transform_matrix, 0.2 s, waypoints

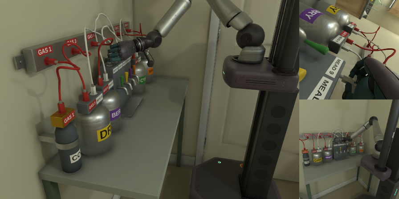R 662 207 269, 96 12 -25, -12 99 0, 2, tips 18 35 105, 18 59 108, 6 45 63, -10 43 56, -22 42 51. Base. Camera 250 1084 508, 22 -88 -41, -97 -24 0
matrix: -0.253 -0.124 0.960 0.662 -0.030 0.992 0.121 0.207 -0.967 0.002 -0.254 0.269; gripper: 0.002; thumb: 0.018 0.035 0.105; index: 0.018 0.059 0.108; middle: 0.006 0.045 0.063; ring: -0.010 0.043 0.056; little: -0.022 0.042 0.051
base: 0.000 0.000 0.000

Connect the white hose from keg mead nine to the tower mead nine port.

matrix: -0.256 -0.123 0.959 0.661 -0.032 0.992 0.119 0.202 -0.966 0.000 -0.258 0.258; gripper: 0.000; thumb: 0.023 0.061 0.087; index: 0.024 0.034 0.089; ring: -0.010 0.043 0.055; little: -0.021 0.042 0.051
